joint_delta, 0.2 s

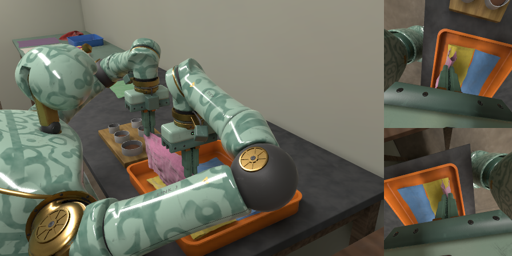R joints 137 36 -83 119 -102 122 -45, 427 -118 189, -2 0 -100, -100 1 2, 2. L joints 127 36 -72 117 -115 138 -56, 436 133 191, -3 1 -100, 100 -2 -3, 2. Torso joints 123. Base. Camera 107 -717 606, 44 80 -41, 87 -49 -4

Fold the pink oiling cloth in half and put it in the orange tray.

R471494495512495481522501 L471515497520500485509501 B500500500
